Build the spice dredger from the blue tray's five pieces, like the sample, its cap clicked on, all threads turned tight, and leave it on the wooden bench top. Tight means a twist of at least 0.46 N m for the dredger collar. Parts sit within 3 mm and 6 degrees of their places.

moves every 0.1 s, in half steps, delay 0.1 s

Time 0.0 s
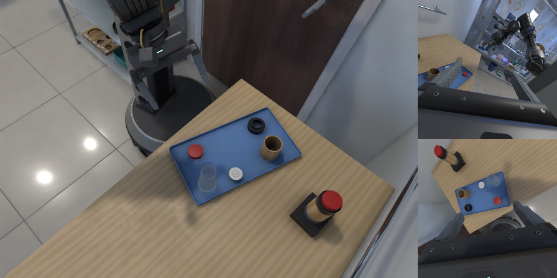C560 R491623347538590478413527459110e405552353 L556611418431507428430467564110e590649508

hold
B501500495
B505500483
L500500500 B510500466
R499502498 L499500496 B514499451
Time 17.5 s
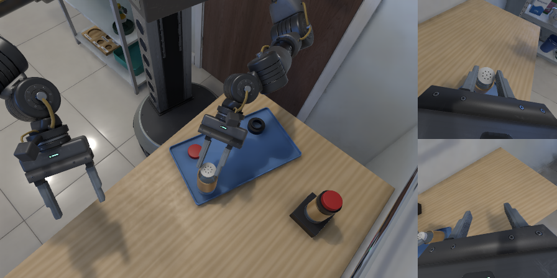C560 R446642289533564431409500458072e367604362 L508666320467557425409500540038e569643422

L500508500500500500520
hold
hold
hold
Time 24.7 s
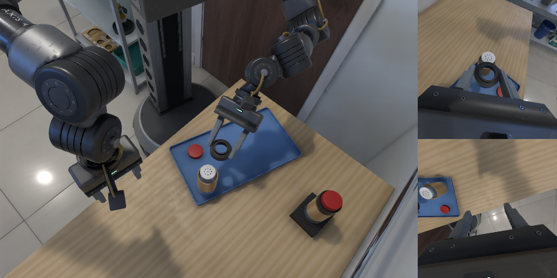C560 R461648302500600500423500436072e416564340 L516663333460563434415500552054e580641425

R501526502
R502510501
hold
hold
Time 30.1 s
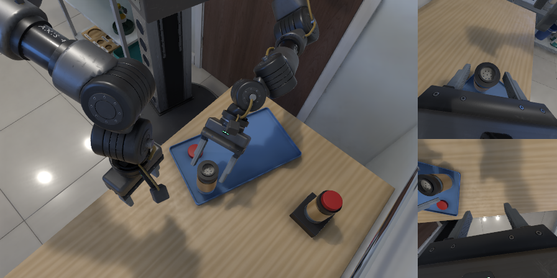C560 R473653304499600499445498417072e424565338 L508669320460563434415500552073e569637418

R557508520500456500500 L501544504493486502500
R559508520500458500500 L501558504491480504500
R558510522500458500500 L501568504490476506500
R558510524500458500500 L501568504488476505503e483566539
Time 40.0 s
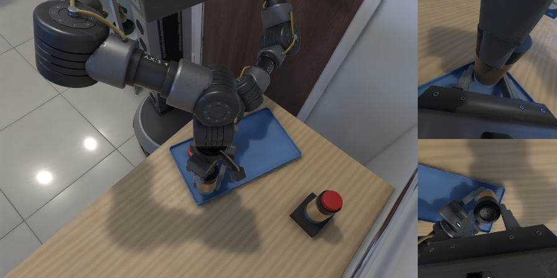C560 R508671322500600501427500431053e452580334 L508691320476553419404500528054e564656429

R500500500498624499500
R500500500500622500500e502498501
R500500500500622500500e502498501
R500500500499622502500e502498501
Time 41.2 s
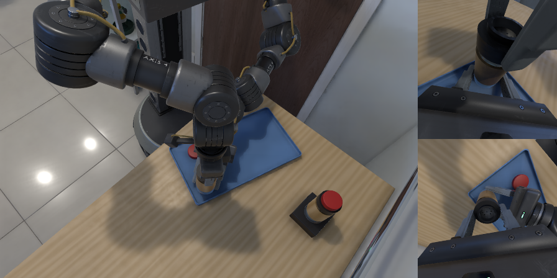C560 R508671322500600500511500599053e452581334 L508691320476553419404500529054e564656429

R498500499500618500513
R498500501500600500500e500500500
R498500501499574502500
R499500502499542502500
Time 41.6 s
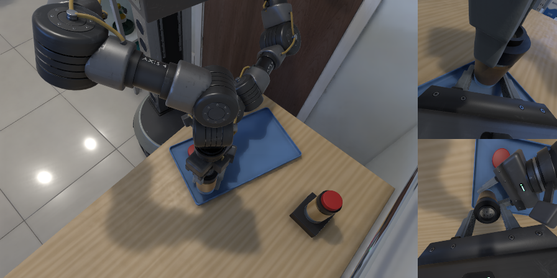C560 R508671322501600500570499571054e452581334 L508691320476553419404500528054e564656429

hold
hold
hold
hold
hold
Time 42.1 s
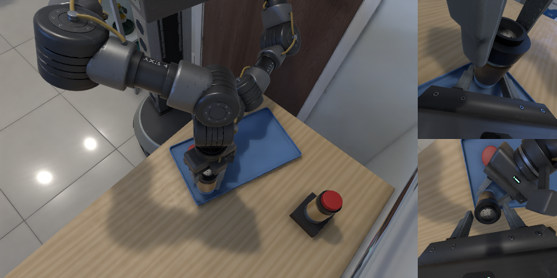C560 R508671322500600500582500557066e452582334 L508691320476553419404500528054e564656429

R500500500500504500500
hold
R500500500500484500500
R500500500500456500500
R500500500500420500500
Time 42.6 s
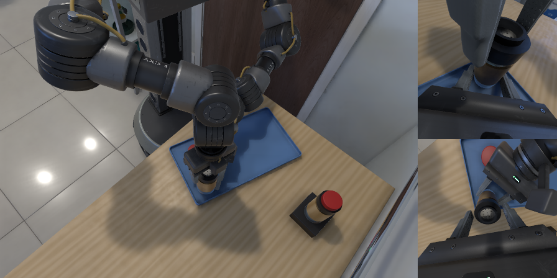C560 R508671322500600500581500558066e452582334 L508691320476553419404500528054e564656429

R500500500500396500500e505482504
R500498500500382500500
R499498502500380500500
R499500502500378500500e506472508
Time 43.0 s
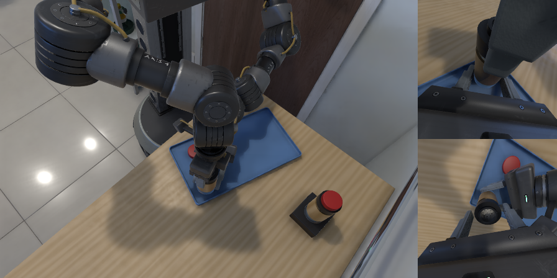C560 R508671322500600500523500597066e453578335 L508691320476553419404500528054e564656429

R500500500500378500500
R500498500500378500500
R502498501500378500500e501492502
R500500500500378500500
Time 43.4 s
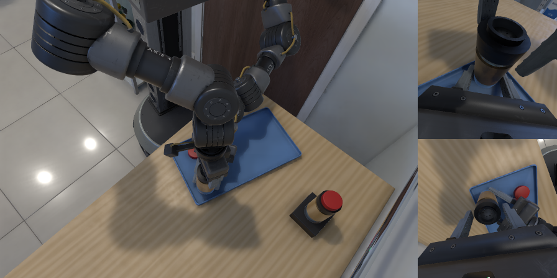C560 R508671322500600500454500589066e454574336 L508691320476553419404500528054e564656429

R500500500500380500500e499508498
R500500500500380500500
R500500500500378500500e501506498
R500500500500378500500
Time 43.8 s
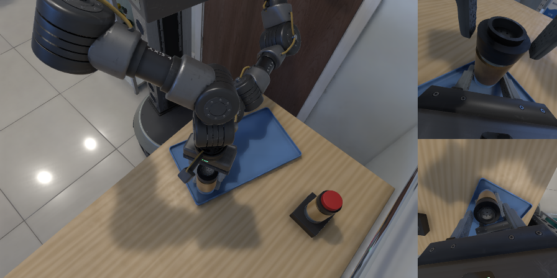C560 R508671322500600500404500529066e454575336 L508691320476553419404500528054e564656429

R500500500500378500500e496502499
R500498500500378500500
R500500500500378500500e498502499
R502498501500378500500
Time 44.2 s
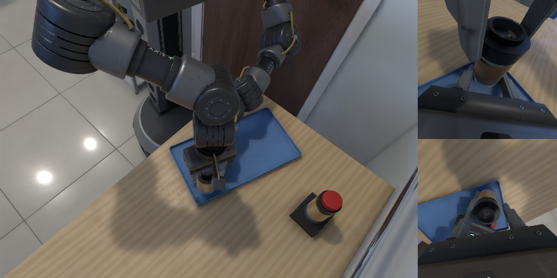C560 R508671322500600500413500450066e454574336 L508692320476553419404500528054e564656429

R499500502500380500500e497508497
R500498500500378500500
R498500499500378500500e496502499
R500500500500378500500e498502499
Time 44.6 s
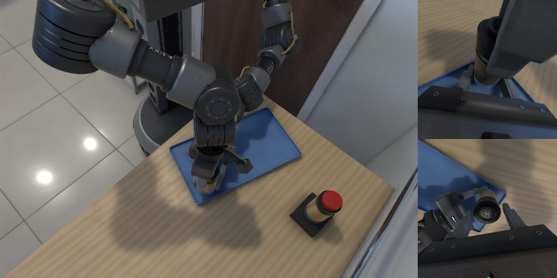C560 R508671322500600500476500403066e454574336 L508691320476553419404500528054e564656429

R499500502500382500471
R500500500500400500500e496502499
R500500500500430500500
R500500500500482500500
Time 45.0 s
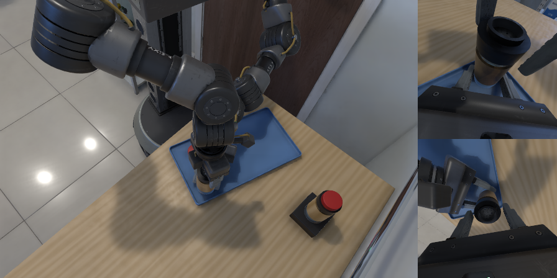C560 R508671322500600500549500413066e454574336 L508691320476553419404500528054e564656429

R499500502502532501500
R499500502500578500500
R499500502500608500500
R500500500500624500500
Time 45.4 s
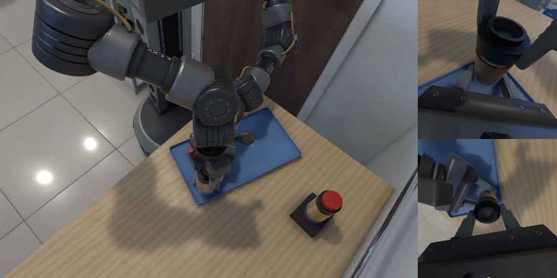C560 R508671322500600500541500409054e454576336 L508692321476553419404500528054e564656429

R500500500500624500500e497520495
R500500500500626500500
R500500500500626500500e495512496
R500500500500626500500
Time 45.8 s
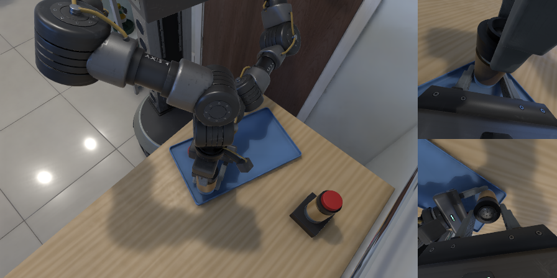C560 R508671322500600500452500412054e452581334 L508692320476553419404500528054e564656429

R500500500500628500500e502498501
R500500500498624499500
R500500500498626499500e499490502
R501500498500626500500
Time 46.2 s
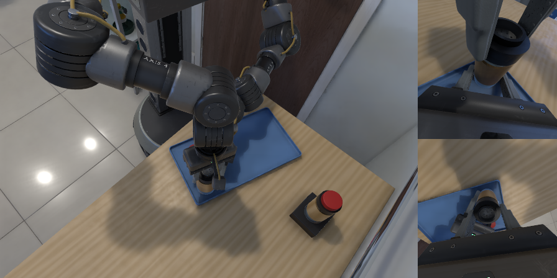C560 R508671322500600500403500477054e452581334 L508691320476553419404500528054e564656429

R501500498500626500500e502498501
R499500498499626502500e504498501
R498500499498622501500
R498500499498604501500e504498501
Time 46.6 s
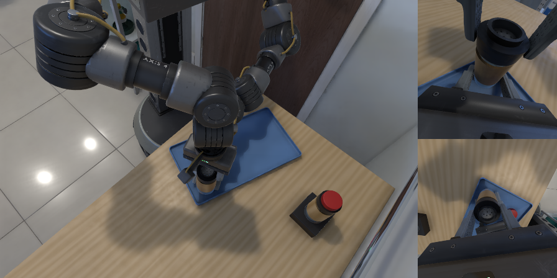C560 R508671322500600501412500548054e452581334 L508691320476553419404500528054e564656429

R498500499499586502500e501490502
R498500499500574500500
R498500499499570502500
R498500499499568502500
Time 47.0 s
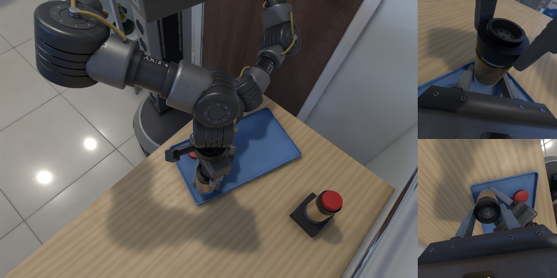C560 R508671322500600500462500592054e452581334 L508691320476553419404500529054e564656429

R498500499499568502500e506494502
R498500499500568500500
R498500501498568499500
R498500501499568502500e500502500
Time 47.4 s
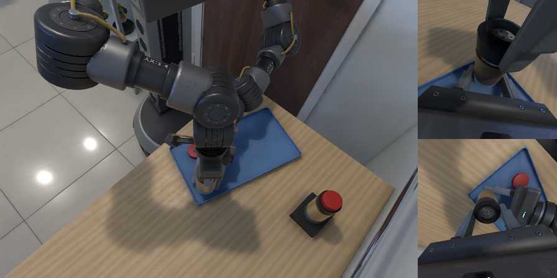C560 R508671322500600501500499600054e452581334 L508691320476553419404500529054e564656429

R498500499499566502500e505488504
R500500500500482500500e500500500 L500500500500498500500
hold
hold
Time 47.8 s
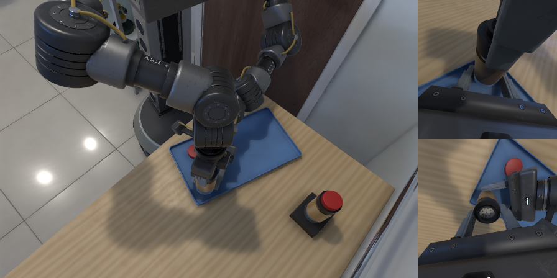C560 R508671322500600500530500595054e452581334 L508691321475553419404500529055e564656429

hold
L499500502500504500500
hold
R500500500500502500500
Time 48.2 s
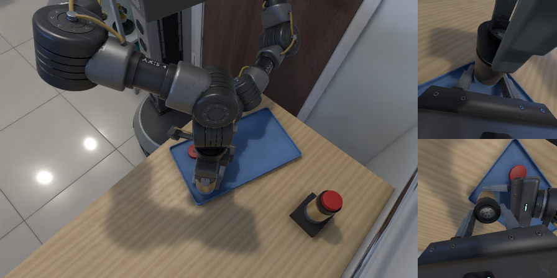C560 R508671322501600500515500599054e452582334 L508691320477553418404500527054e564656429

R500502500500516500500e504494501
R500504500500528500500e501488502
R500506500500532500500
R501506502500526500500
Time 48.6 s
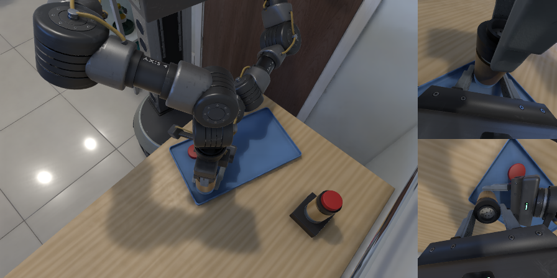C560 R508671322500600500525500597054e452580334 L507691321474553419405500530055e565656429

R502506501500518500500
hold
hold
R500504500500502500519 L501500496500496500519
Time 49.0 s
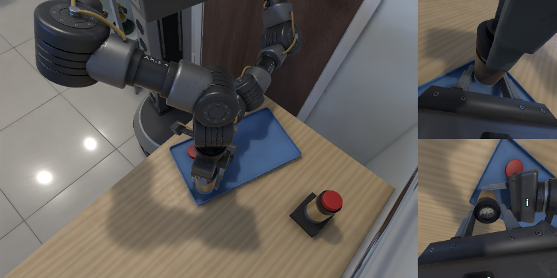C560 R508671322500600500532500595054e452580334 L507691321474553419405500531055e565656429

R500500500500498500500
R500500500500496500500
R500496500 L501500502
R499486502500504500500 L505498512500496500500
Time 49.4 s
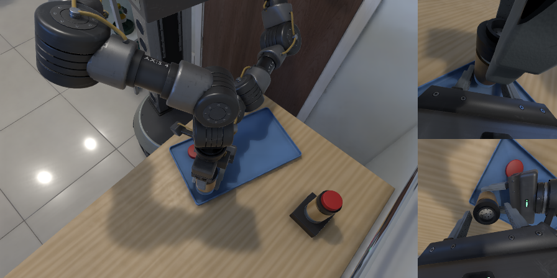C560 R508672322500600500531500595073e452580334 L508691320475553419404500530058e564656429

R500472500500508500500 L510494525502494501500
R493450496496502499500e488458507 L515486550504490499500
R480434488491492502500e480434513 L520480572507486498500
R462436481484478504500e470436512 L513476590509480498500
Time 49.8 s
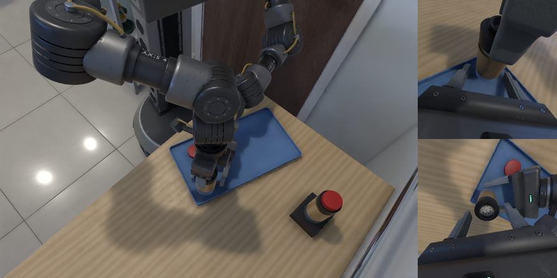C560 R508667322500600499533500594073e451577335 L509690325478554419404500526074e567658432

R449454476482470505500e460452510 L496474600511478499483
R439474471478466506500 L469478593511478499500
R437482466478466506500 L449482580511480499500
R439484467476464506500 L449486559509484498500
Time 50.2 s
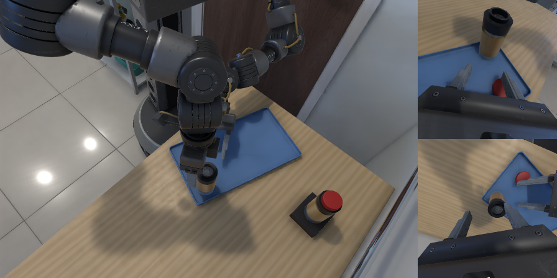C560 R499657317499599488516512598073e444567337 L509686343489559420401500513060e571664439

R439484467476464506500 L460490541507488498500
R440484467475464508500 L477494523
R440484467475464508500 L486496513
R442484468475464508500e433492509
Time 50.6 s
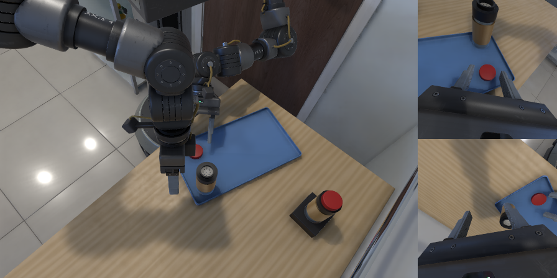C560 R486654310500595470489530595073e429564338 L501683352497563422400500504057e565665438

R440482469476464506500e424494513 L498500501
R440482469476464506500
R440482469476464506500e411522513
R442484470475464508500e405538514
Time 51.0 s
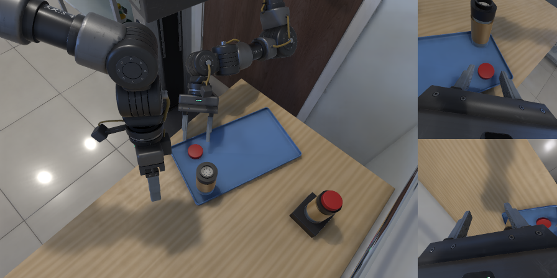C560 R474651304506589455466544583073e414565340 L500683352497563422400500505057e565664437

R442482468475464508500
R442482470476464506500
R444480470476464506500e391560535
R442482470476464506500
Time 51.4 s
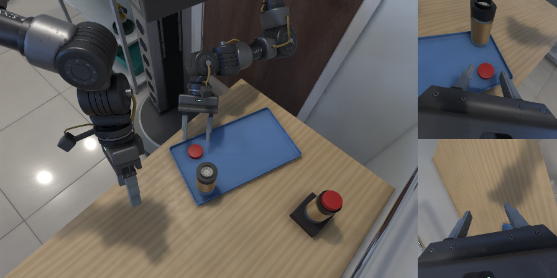C560 R464647298514581444446554564073e393574345 L500684352496563422400500505057e565664437

R442482470476466506500
R444482470476464506500
R447482473476466506500
R456484480479472507500
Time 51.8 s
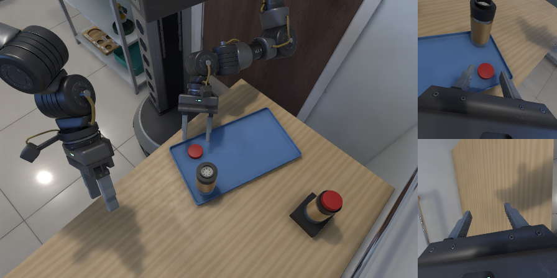C560 R454644292524574437433559544073e379583352 L500684352497563422400500505057e565664437

R467488485484478504500
R478492490
R486496492 L502500501
hold
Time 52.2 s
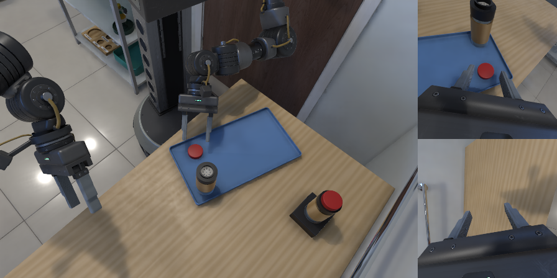C560 R447642289532568434425561527073e368592360 L500683352497563422400500505057e565664437

hold
hold
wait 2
L500508492
R500500500 L500518484
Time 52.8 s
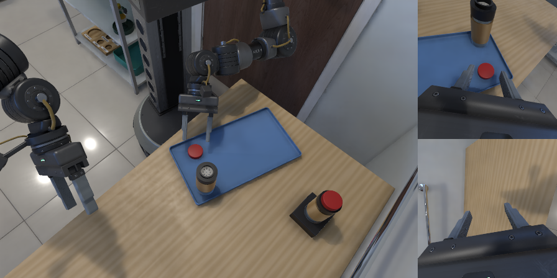C560 R446642288532568434425561526073e368592361 L500683352497563422400500505057e565664437

L499530475500498500500
R500500500500498500500 L499538473
L499534479
L501524490
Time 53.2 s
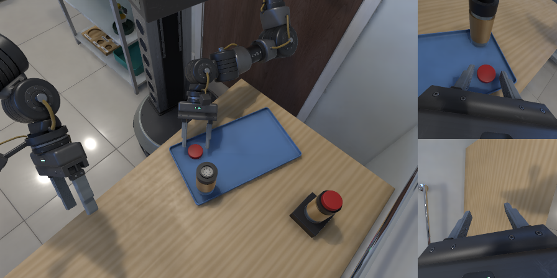C560 R446642288532568434425561526073e368592361 L500689348497563422400500504057e565662435

hold
L500504500
hold
L500500500500500500472
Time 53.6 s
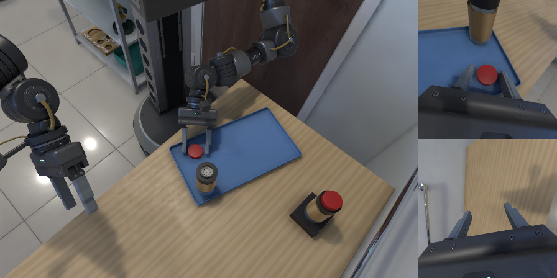C560 R446642288532568434425561526073e367592361 L500692346497563422400500504057e565662435

hold
L499500502
hold
hold
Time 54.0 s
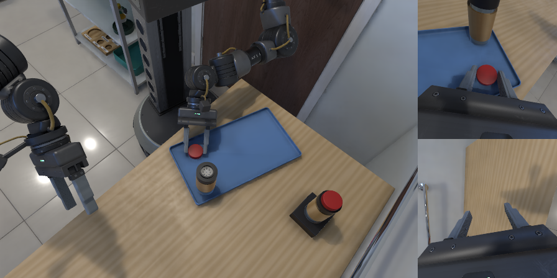C560 R446642288532568434425561526073e367592361 L500692347497563422400500504045e565662435

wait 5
L500502500
hold
hold
hold
Le508484488
Le515468475
Le517456467
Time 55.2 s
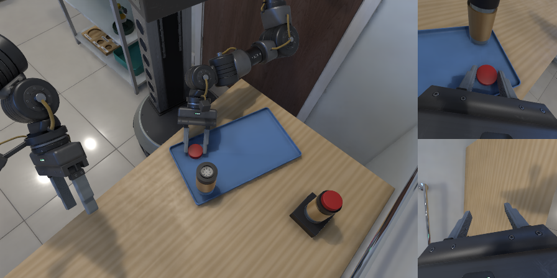C560 R446642288532568434425561526073e367592361 L500692347497563422400500504045e565661434

Le515456467
L500498500e511462474
L500486500500504500500e508480486
L498464499500510500500e508496500
